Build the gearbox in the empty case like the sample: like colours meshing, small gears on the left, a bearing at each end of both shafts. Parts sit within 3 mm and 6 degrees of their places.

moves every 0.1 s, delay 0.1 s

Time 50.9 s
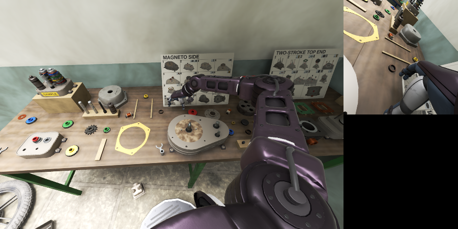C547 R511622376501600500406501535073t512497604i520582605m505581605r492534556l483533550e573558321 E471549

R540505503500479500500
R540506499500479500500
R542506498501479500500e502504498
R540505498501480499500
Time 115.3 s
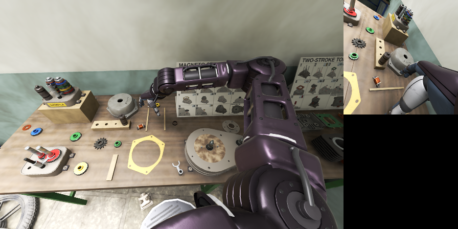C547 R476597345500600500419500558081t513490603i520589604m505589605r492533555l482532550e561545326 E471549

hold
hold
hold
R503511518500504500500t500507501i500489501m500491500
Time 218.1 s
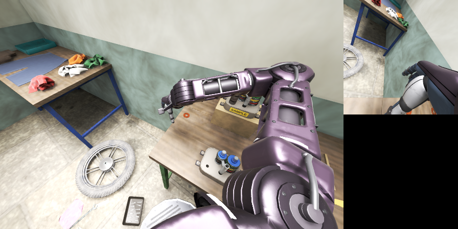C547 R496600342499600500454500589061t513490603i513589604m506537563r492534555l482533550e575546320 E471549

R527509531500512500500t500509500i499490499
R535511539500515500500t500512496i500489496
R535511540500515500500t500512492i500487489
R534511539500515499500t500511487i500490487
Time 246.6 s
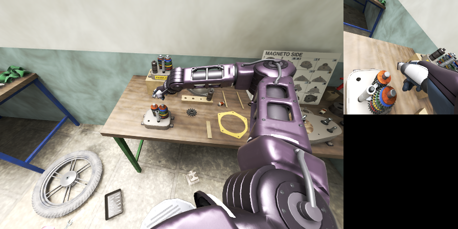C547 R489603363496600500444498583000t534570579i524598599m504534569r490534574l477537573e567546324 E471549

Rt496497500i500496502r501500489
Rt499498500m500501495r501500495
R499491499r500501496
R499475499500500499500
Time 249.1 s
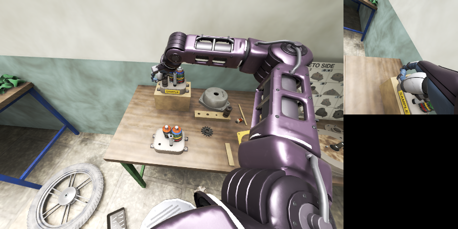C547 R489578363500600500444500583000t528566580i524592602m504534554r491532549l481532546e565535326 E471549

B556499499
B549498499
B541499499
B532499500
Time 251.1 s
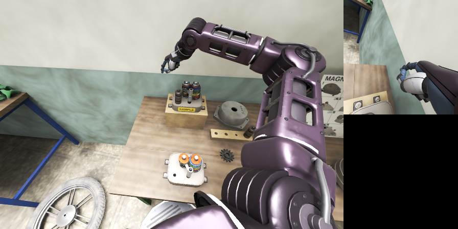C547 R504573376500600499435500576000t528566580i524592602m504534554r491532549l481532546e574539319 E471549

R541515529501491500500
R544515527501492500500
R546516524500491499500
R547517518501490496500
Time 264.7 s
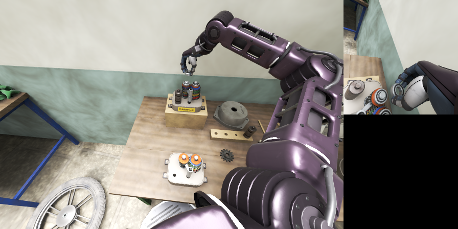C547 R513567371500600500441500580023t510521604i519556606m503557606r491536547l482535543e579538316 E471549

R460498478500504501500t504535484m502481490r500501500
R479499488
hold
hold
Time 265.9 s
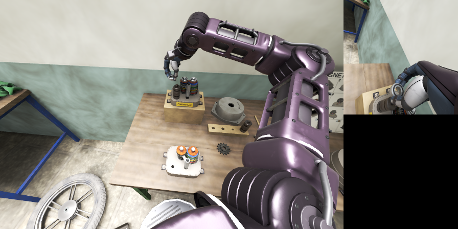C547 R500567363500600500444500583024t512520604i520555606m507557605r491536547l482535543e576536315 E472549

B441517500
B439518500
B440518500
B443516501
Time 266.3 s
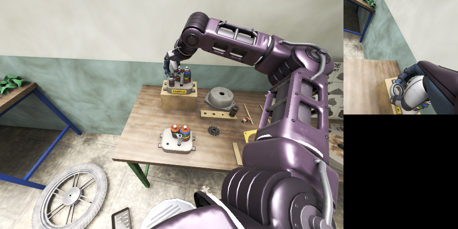C547 R500567364500600500444500583024t512520605i520555606m507557605r491536547l482535543e575536315 E471549

Rt507537483m497481492 B451514501
B458512500
B468509500
B479506500
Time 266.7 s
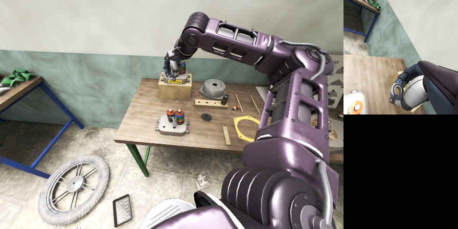C547 R500567364500600501444499583023t516520605i519556606m504556605r491536547l482535543e575536318 E471549

Rt501534486i499483494m501486494 B490503500
R498501502499500499500t498527491i500486496m501489496
Rt497527491
Rt497527490
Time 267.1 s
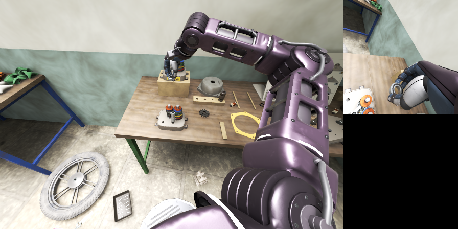C547 R500567364500600500444500583023t516520605i521556606m504556605r491536547l482535543e574536319 E471549

hold
hold
Rm500486494
hold
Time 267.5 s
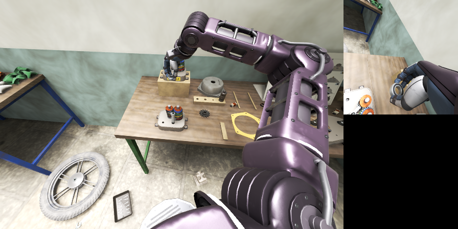C547 R500567364500600500444500583023t512521604i522556606m504557606r491536547l482535543e574536319 E471549

Rt503528490i497486495m500485493
Rt503529489
hold
R499501499t503530488i497485495m501485493
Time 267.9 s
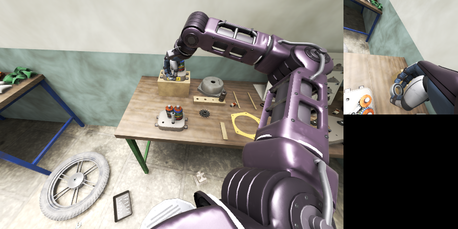C547 R500567364500600500444500583023t513521604i521555606m504557605r491536547l482535543e574536319 E471549

R499517499t503531488m501484493
R500536499
R500547499t504532487i496484494m499483492
R500550498t504533486
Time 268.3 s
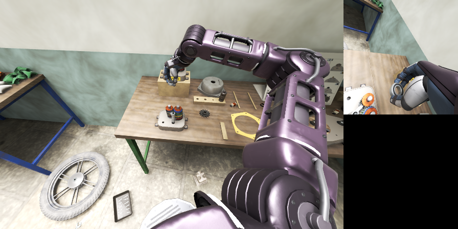C547 R500579364500600500444500583023t513520604i522555606m505557605r491536547l482535543e576541319 E471549

R500548498
R500546498
R499530498t504534485i497483493m501483492e501507500
R499513498501500501500
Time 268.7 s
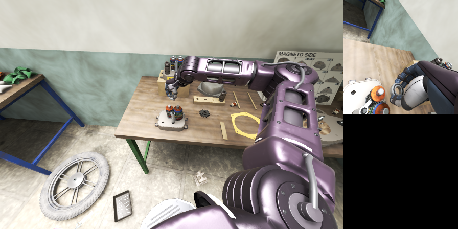C547 R500597364500600500444501583023t513521604i521555606m504557605r491536547l482535543e576546319 E471549

hold
Ri497483494
hold
R497503498501500499500
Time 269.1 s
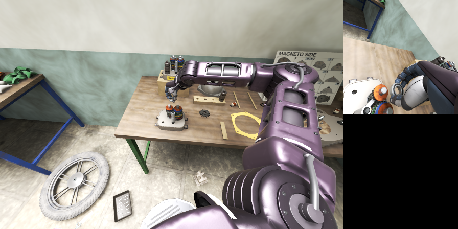C547 R500597364500600500444499583023t513520604i521555605m505557605r491536547l482535543e576546319 E471549

R491510495502500497500
R488514494502500496500t504536484i496482493m499482491
R491514495
R496511497501500499500
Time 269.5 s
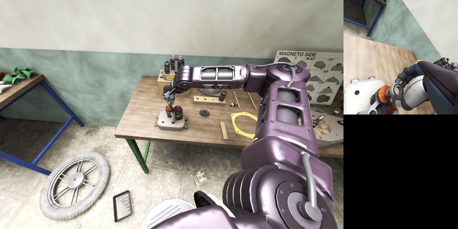C547 R497602362503600503444500583023t513521604i520556605m503556605r491536547l482535543e573547321 E471549

R499509498
R500507499
R500507499
R499505499
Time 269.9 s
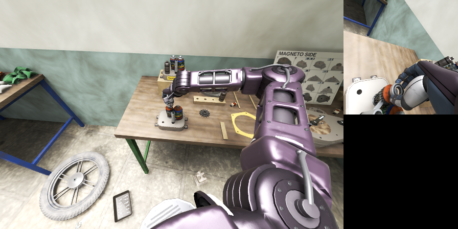C547 R497605362504600503444499583023t514521605i519556605m502556604r491536547l482535543e572548322 E471549

R499503499
Rt502536483i498481493
hold
hold
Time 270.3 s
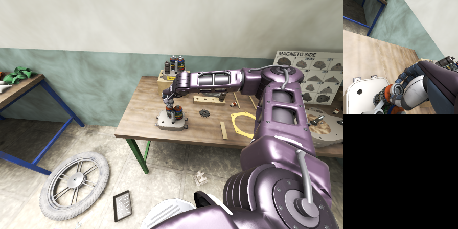C547 R497605362503600503444499583023t514521604i519556605m502556604r491536547l482535543e572549322 E471549

R500499499
R500496499500499500500t501535484m502483493
R499496500500493500500
R499497499500488500500
R500501499500490500500
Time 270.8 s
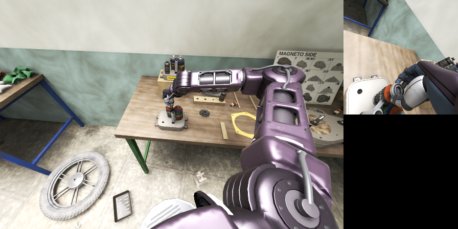C547 R497604362503600503439499579023t511521604i520556605m503557605r491536547l482535543e573548321 E471549

R500505499500495500500
Rm501481491
hold
hold
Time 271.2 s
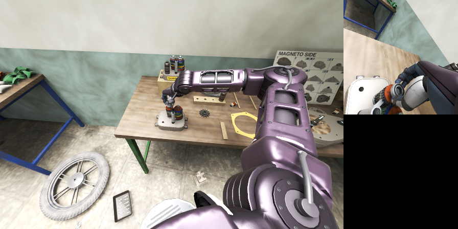C547 R497605362503600504434499575023t510521604i520555605m504557605r491536547l482535543e574549321 E471549

R500500499
R500497499500499499500
R499496499500493500500
R499497499500488500500t506536484
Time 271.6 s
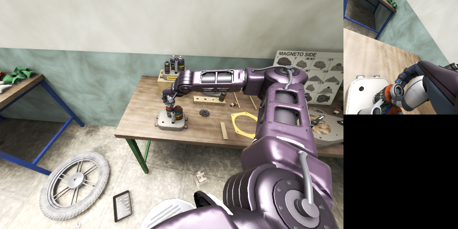C547 R497605362504600504432500574023t510521604i520555605m505557605r491536547l482535543e574548321 E471549

R499501499500490500500
R500505499500495500500
R499505499
hold
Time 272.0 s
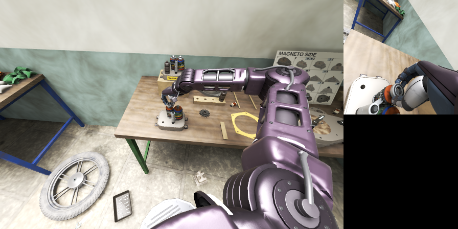C547 R497605362503600504424499565023t510521604i520555605m505557605r491536547l482535543e575549321 E471549

Rt508536484
hold
hold
R500502499
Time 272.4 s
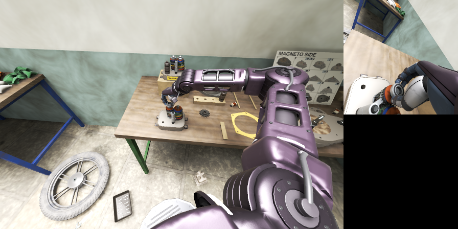C547 R497605362503600504424499565023t511520604i520555605m505557605r491536547l482535543e574549321 E471549

R500501499
R500498499
R499497499500502500500
R499497499500506500500
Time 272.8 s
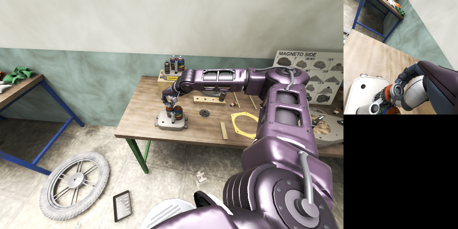C547 R497605362503600504424500565023t513520604i520555605m505557605r491536547l482535543e575549320 E471549

R499499499500507500500
R499502499e498497501
R499504499
hold
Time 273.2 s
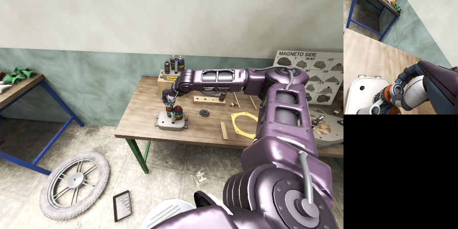C547 R497605362503600504429499570023t513520604i520555605m505557605r491536547l482535543e574548321 E471549

R500503499
hold
hold
R500500499
R500497499500501499500
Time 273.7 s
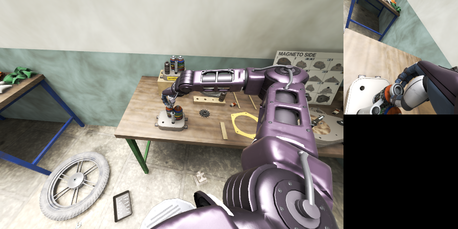C547 R497605362503600504429499570023t513520604i520555605m505556605r491536547l482535543e574548321 E471549

R499496500500507500500
R499497500500511500500
R499502499500509500500
R499505498
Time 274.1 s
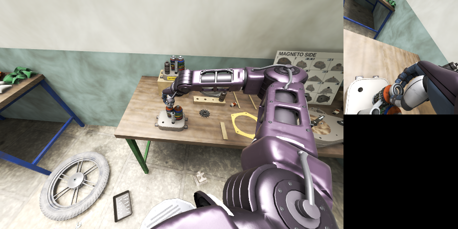C547 R497605362503600503437500578023t513520604i520555605m505556605r491536547l482535543e573548321 E471549

hold
R500502499
hold
hold
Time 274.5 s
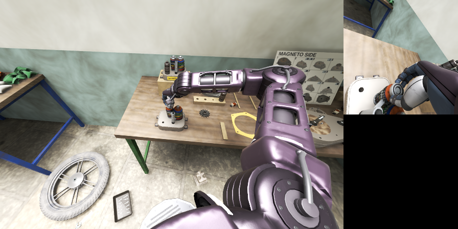C547 R497606362503600503438500578023t513520604i520555605m505556605r491536547l482535543e573549321 E471549

R499499499500501500500
hold
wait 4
R500500499t503536484i497482494
hold
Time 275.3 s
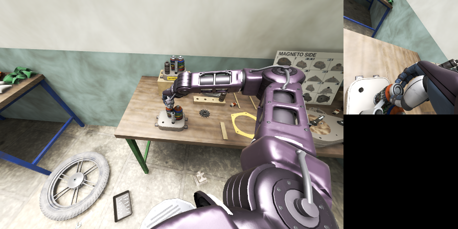C547 R497606362503600503438500579023t513520604i520555605m505556605r491536547l482535543e573549321 E471549

hold
hold
R499502499
R499504499
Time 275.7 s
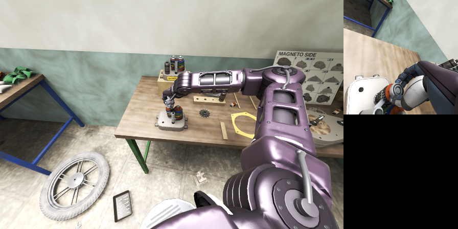C547 R497607362503600503438500579024t513520604i519556606m505557605r491536547l482535543e573549321 E471549

R499506499
R500506499
hold
hold
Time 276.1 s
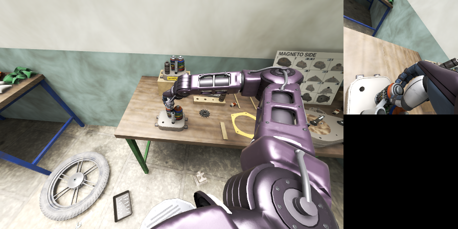C547 R497609362503600503438500579024t513520604i519556606m505557605r491536547l482535543e573550322 E471549

hold
R500501499
R501501499
hold
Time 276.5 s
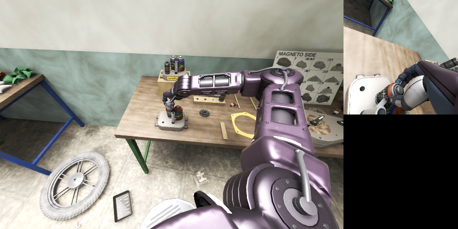C547 R497609362503600503438500579024t513520604i519556606m505557605r491536547l482535543e573550321 E471549

hold
hold
hold
Rt500520494i499490497m500490496
R500501499t500499500i500499500m500499500
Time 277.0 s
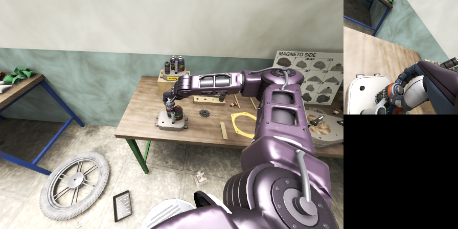C547 R498609362503600503438500579024t513520604i519556606m505557605r491536547l482535543e573550321 E471549

Rt500498500i500502500m500502500
Rt500496500i499504500m500504500
Rt500492500i499510500m500510500r500500501l500500501
Ri500510499m500511500r500500503l500498504
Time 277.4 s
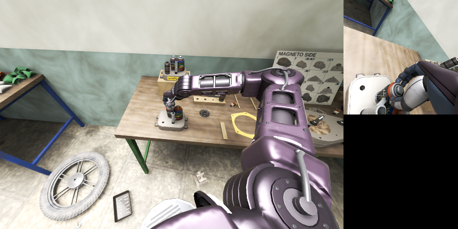C547 R498609362503600503438500579033t513515605i519561606m505561605r491536547l482535543e573550321 E471549

Rt500496499i500507499m500508500r500499503l500499503
Rt500501500i501501500m500501500r500498506l501498505
R499496499m500498500r500499503l500500503
R500492499m500497500r500500503
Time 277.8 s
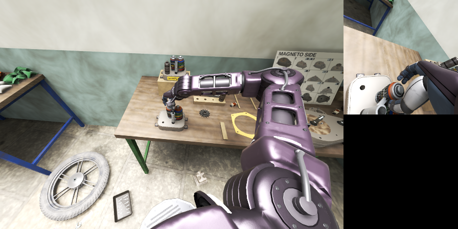C547 R498609362503600503438500579042t513512604i520566606m505567605r491535552l482533548e573550321 E471549

R500483499i500499500r500500502l500500501
R499474499l501499502
R499475498
R499486498
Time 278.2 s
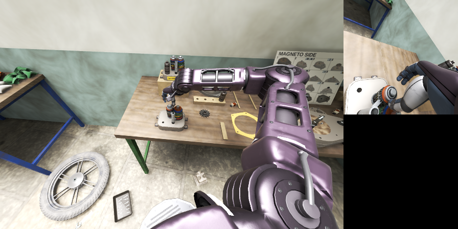C547 R498601362503600503438500579040t513513605i520565606m505565605r491535554l482533550e574547321 E471549

Rr500499501
hold
hold
Rt504502500i500503500m500501500
Rt525515498i501516499m500511502r500500504l500500501
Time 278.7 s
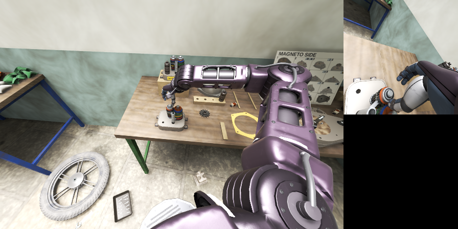C547 R498600362503600503438500579040t513513605i520566606m505566605r491534555l482533550e574547321 E471549

Rt542533488i502533493m500533500r499508529l500500512
Rt541550473i502548479m499550490r495543545l493518534
Rt518557463i501536480m499549480r494579528l485553532
Rt492548466m499532481r495581499l483568509
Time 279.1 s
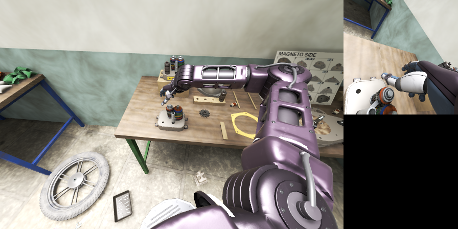C547 R498600362503600503438500579041t562559582i522611590m504613599r488569601l477548584e574547321 E471549

Rt488527480i500507493l488551492
Rt494508494i499499501m500504497l496521489
Rt499495504i495483514m499482513r500497502l500503498
Rt495482511i492456523m499442517r502459517l502486508
